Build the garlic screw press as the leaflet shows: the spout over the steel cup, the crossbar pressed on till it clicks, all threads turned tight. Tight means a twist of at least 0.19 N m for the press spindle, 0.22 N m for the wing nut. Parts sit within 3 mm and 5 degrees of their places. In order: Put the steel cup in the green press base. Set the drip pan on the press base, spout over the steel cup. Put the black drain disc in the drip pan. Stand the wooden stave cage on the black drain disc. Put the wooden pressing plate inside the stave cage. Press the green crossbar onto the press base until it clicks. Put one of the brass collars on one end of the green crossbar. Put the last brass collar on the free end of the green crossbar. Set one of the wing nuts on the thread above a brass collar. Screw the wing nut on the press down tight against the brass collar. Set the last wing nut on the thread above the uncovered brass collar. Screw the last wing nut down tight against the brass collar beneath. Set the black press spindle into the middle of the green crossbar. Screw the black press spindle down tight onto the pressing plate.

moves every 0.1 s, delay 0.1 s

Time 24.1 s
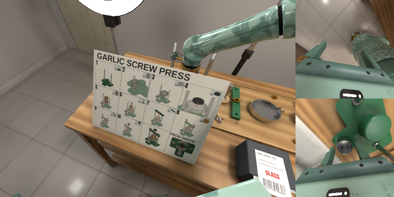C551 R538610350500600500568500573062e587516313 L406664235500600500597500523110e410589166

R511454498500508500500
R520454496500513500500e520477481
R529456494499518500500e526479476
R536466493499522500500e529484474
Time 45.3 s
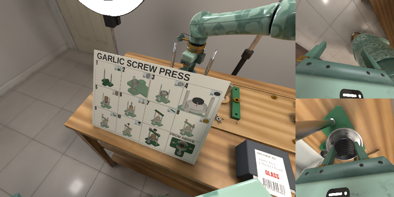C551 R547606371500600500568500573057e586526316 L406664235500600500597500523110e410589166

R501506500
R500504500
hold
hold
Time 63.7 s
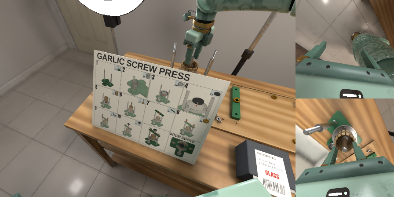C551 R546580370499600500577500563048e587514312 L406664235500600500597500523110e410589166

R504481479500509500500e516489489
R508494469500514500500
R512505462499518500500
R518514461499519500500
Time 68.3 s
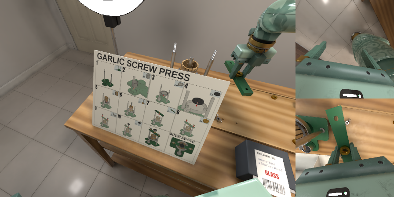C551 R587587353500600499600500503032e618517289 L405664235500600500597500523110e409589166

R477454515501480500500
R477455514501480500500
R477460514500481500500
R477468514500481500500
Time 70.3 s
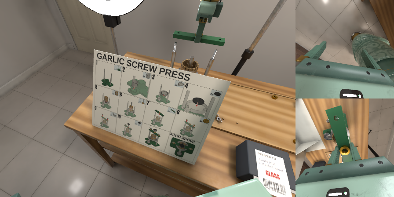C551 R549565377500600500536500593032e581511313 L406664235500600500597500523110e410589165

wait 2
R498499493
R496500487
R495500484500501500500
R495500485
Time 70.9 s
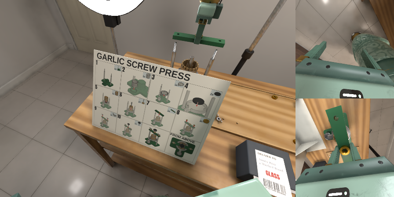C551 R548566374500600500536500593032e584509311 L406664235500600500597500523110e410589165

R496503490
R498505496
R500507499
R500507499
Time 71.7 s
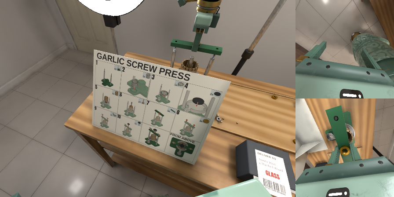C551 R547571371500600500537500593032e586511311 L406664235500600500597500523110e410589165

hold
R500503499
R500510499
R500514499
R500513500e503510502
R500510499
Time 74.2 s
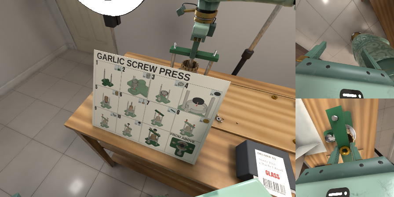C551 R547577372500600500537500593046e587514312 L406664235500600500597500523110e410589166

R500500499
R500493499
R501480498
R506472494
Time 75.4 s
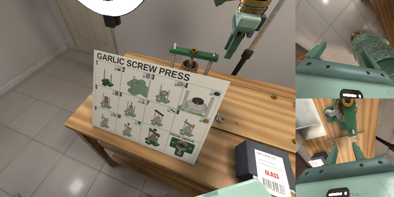C551 R573567350500600501536499593046e615514292 L406664235500600500597500523110e410589166

R539524469
R538524470
R538525470
R538525470
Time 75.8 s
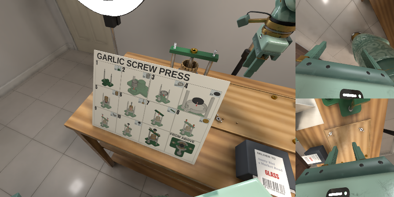C551 R591578336500600500536500593046e628527277 L406664235500600500597500523110e410589166

R538525470
R538525470
R538525471500500500500e509542460
R538525471
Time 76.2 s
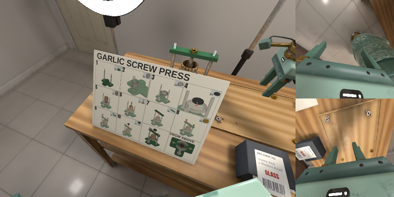C551 R605588325500600501536500593046e634545260 L405664235500600500597500523110e410589166

R539525469
R538525470
R539526470
R539525470
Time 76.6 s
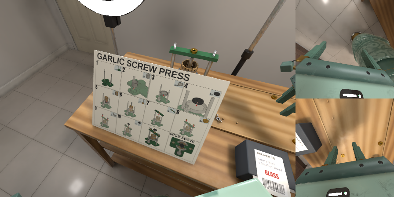C551 R622600311499600501536500593046e633561244 L405664235500600500597500523110e410589166

R538524471
R535523473
R531520476
R526516480
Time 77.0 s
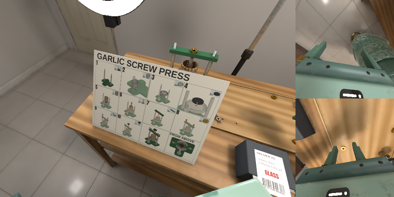C551 R635608301499600500536500593046e628571232 L405664235500600500597500523110e410589166

R520511485
R512507491
R505503496
hold
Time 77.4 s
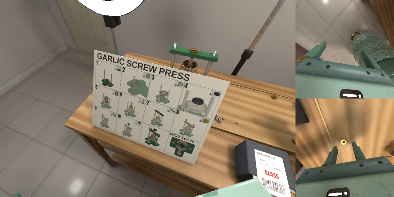C551 R640611297500600500536500593046e625575229 L405664235500600500597500523110e410589166

hold
hold
R500510498500500500488e494511500
R500519497e488520499
R500523497
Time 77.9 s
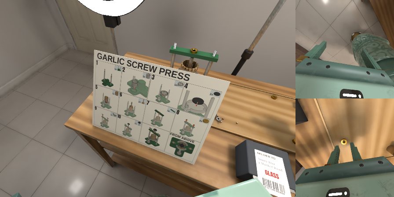C551 R640615296500600500537500593034e623579229 L406664235500600500597500523110e410589166

R500522499
R500518500
R500514500
R500507500
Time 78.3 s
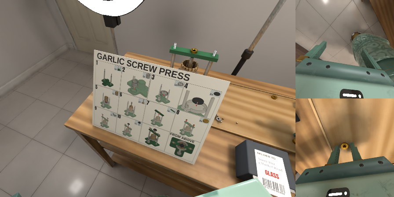C551 R640624296500600500536500593034e619585229 L406664235500600500597500523110e410589166

hold
hold
R500500500500500500466
hold
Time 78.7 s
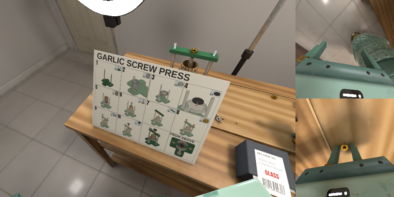C551 R640624296500600500536500593021e619585229 L406664235500600500597500523110e410589166

hold
hold
R499497500
R498486501
R495474503
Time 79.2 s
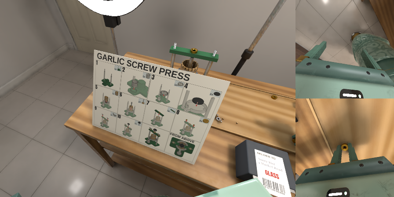C551 R640620296500600500536500593021e620583229 L405664235500600500597500523110e410589166

R486469511
R477470520e519473514
R469472527500501500500e519471523
R465473530e518469528
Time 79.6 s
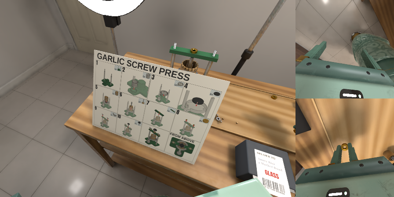C551 R631609304501600500537500593021e628572234 L405664235500600500597500523110e410589166

R464472531e515470533
R464472532500500501500
R463472533
R463472533500501501500
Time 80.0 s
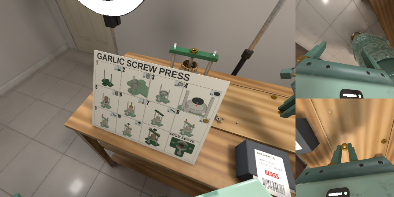C551 R614596319501600499537500593021e634557250 L405664235500600500597500523110e410589166

R463472532
R464473532
R464472533
R463471533501501500500
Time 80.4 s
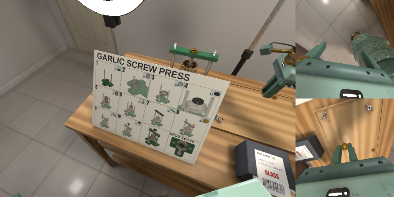C551 R601587331500600499538501592021e633538267 L405664235500600500597500523110e410589166

R463472533
R464472533
R463471534e471461536
R463471534
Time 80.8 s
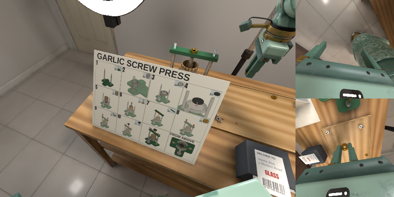C551 R585575345501600499539500592021e622518284 L406664235500600500597500523110e410589166

R464473533501501501500
R465474533
R467481530
R470489527
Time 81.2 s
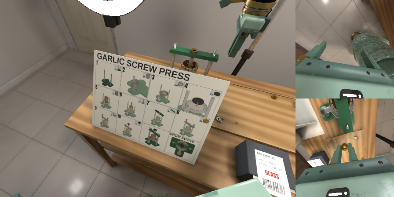C551 R569565359500600499540501592021e607507296 L406664235500600500597500523110e410589166

R477497521
R484501515
R492502508
hold
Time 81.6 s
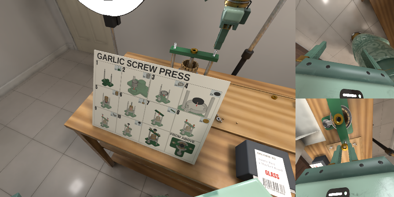C551 R563565365500600500540500592021e599506302 L406664235500600500597500523110e410589166

hold
hold
R504502499
R506505498
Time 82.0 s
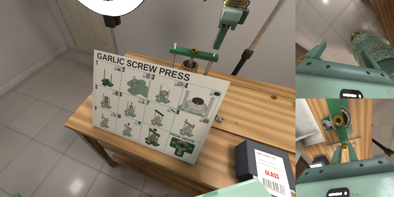C551 R564566365500600500540500592021e599506302 L406664235500600500597500523110e410589166

R505507498e505506500
R502507499e503507502
R500508500
R500510500
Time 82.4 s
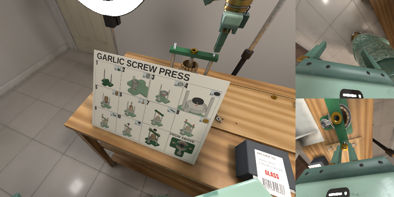C551 R565569365500600500540500592021e601508302 L406664235500600500597500523110e410589166

R501511500
R501510499
R500508499
R500506500
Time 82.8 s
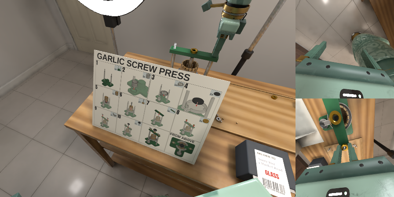C551 R565573364500600500540500592021e601510302 L406664235500600500597500523110e410589166

R500503500
hold
hold
R500500500500500500513
hold
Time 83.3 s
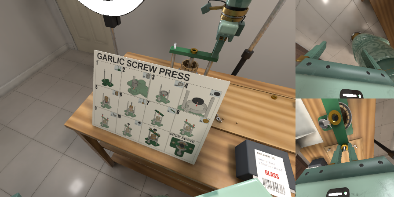C551 R565574365500600500540500592021e601510303 L406664235500600500597500523110e410589166

hold
hold
R501492499
R502479499
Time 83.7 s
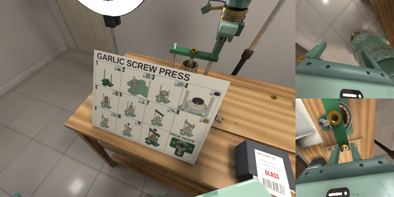C551 R565574365500600500540500592034e601510302 L406664235500600500597500523110e410589166

R507474497500499500500
R515480493500497500500
R526494488500494500500
R538509484500492500500
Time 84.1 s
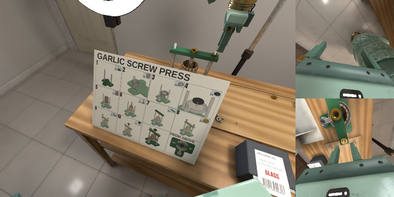C551 R571566362500600500535500593034e606508298 L406664235500600500597500523110e410589166

R545520482500491500500
R546525481499490500500e533528477
R546526481499490500500
R546526481500491500500
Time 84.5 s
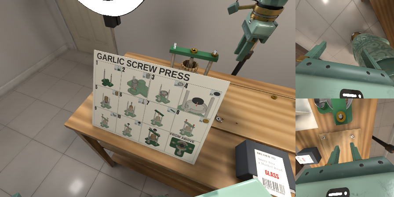C551 R590575354499600500522500598034e620518288 L406664235500600500597500523110e410589166

R547526481500490499500
R547526481500490499500
R547527481500490500500
R547527481500490500500
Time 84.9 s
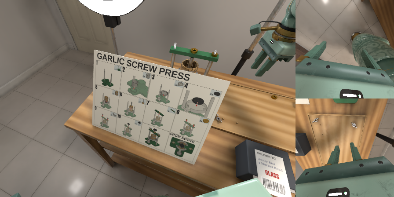C551 R608585347500600500510500600034e629530276 L406664235500600500597500523110e410589166

R547526481500491499500
R546526482500491499500
R543524483500491499500
R538521485500492499500
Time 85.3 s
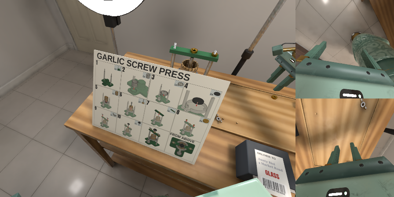C551 R627596339500600500496500600034e633540266 L406664235500600500597500523110e410589166

R531517488500493500500
R523513491500495500500
R515508494500497499500
hold
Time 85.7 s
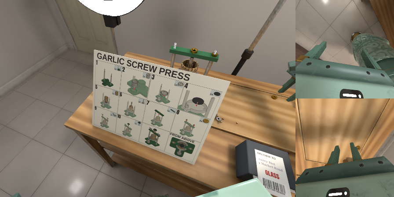C551 R639603334499600500487500599034e634544262 L405664235500600500597500523110e409589166

R501500499
hold
hold
B498498504
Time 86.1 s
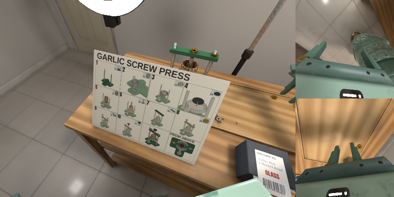C551 R640604334500600500486500599034e634544262 L406664235500600500597500523110e409589166

B492492517
B485484534
B478477548
B474473556
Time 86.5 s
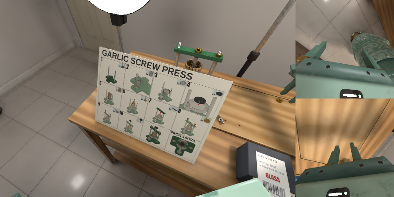C551 R640604333500600500486500599034e634544262 L406664235500600500597500523110e410589166

B474473558
B476475553
B481480543
B488488526
